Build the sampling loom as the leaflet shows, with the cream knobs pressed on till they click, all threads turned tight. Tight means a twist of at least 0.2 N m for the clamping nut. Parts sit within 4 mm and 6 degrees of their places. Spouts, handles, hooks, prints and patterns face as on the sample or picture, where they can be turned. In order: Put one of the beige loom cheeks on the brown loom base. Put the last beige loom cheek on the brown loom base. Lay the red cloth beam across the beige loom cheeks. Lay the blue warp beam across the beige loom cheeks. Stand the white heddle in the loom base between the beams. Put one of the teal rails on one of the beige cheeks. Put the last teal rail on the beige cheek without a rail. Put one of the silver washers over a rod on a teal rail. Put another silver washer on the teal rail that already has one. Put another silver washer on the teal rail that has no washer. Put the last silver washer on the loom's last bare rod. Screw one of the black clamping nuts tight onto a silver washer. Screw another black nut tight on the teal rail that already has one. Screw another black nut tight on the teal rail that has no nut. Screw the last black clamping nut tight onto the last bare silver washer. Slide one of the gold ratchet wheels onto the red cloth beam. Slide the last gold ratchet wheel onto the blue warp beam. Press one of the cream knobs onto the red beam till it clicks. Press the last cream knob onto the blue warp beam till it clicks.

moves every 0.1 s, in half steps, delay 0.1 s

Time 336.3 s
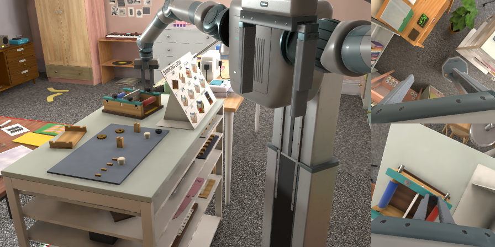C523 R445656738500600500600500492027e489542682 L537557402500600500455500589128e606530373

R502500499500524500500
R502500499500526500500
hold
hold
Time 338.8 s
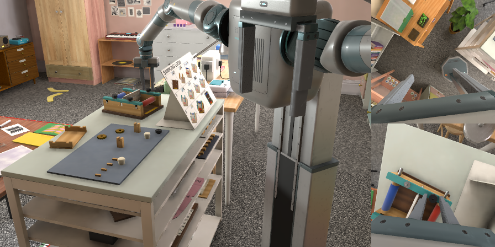C523 R445653737501600500599499485039e490539683 L536557402500600500455500589128e606530373

R501468468500448500500
R500474455500446500500
R499478442498446501500
R498484428498448501500
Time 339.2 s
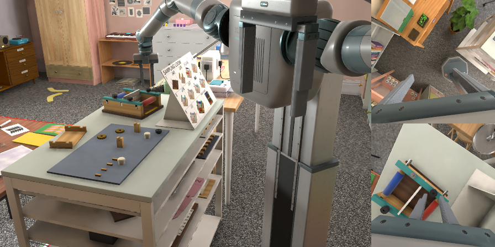C523 R445648734501600500600499510039e494532683 L537557402500600500455500589128e606530373

R499486418498448501500e529454501
R499490411500448500500
R498492409500448500500
R499496411500446500500
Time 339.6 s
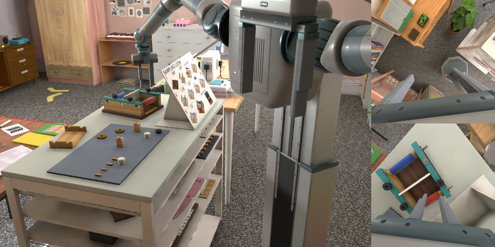C523 R445646722501600500593499537039e498525683 L537557402500600500455500589128e606530373

R498498414498446501500
R499498418498446501500
R498498421498446501500
R500498420498446501500
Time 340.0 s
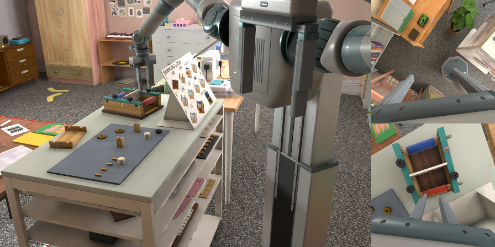C523 R444646709500600501579499561039e500520682 L537557402500600500455500589128e606530373

R500498420500446500500
R500498420500446500500
R499498418499444498500e503492498
R499498416497446499500
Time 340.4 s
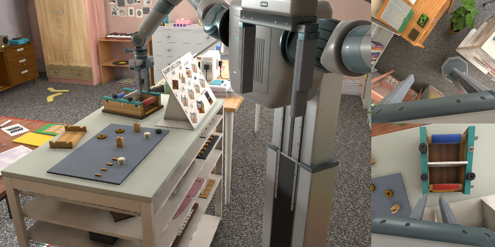C523 R444646698500600501558499581039e500516681 L537557402500600500455500589128e606530373

R501498415497446499500
R503498414498446501500
R505500414500446500500
R509500416500446500500
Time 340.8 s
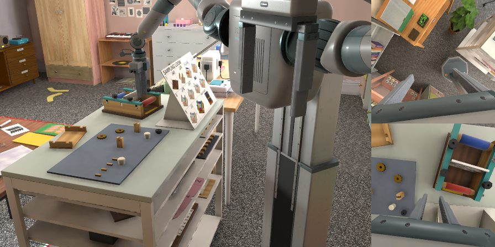C523 R443646685501600500533500594039e500515681 L537557402500600500455500589128e606530373

R511502420500446500500
R515504422498446501500
R518504427498446501500
R522506430498446501500
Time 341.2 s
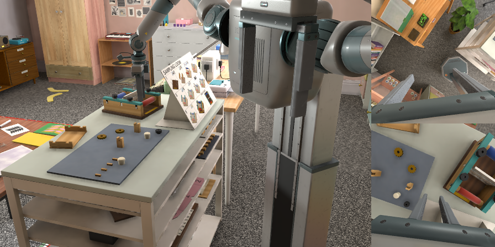C523 R444646672500600501505499600039e499514680 L537557402500600500455500589128e606530373

R525506435499446498500
R526506436499446498500
R528508440499444498500
R533508444500444500500e499508503
